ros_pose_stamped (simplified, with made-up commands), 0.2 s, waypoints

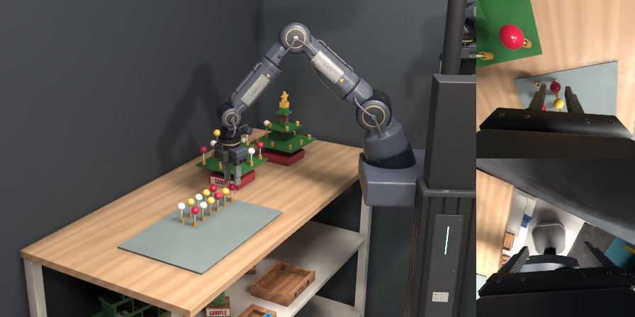R 358 -119 360, 0 0 -100, 0 -100 0, 110. L 27 646 87, 5 -5 -100, -68 -74 0, 37. Base. Camera -2098 464 962, 93 7 -35, 8 -100 0
right_pose: {position: {x: 0.3578, y: -0.1185, z: 0.3602}, orientation: {x: 1.000, y: 0.000, z: -0.001, w: 0.000}}
right_gripper: {position: 0.1100}
left_pose: {position: {x: 0.0266, y: 0.6460, z: 0.0875}, orientation: {x: 0.931, y: -0.363, z: 0.032, w: 0.012}}
left_gripper: {position: 0.0371}
base: {forward: 0.0000, left: 0.0000, turn_left: 0.000}

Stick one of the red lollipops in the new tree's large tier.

right_pose: {position: {x: 0.3577, y: -0.1182, z: 0.3602}, orientation: {x: 1.000, y: 0.000, z: 0.000, w: 0.000}}
left_pose: {position: {x: 0.0262, y: 0.6460, z: 0.0624}, orientation: {x: 0.931, y: -0.363, z: 0.033, w: 0.013}}
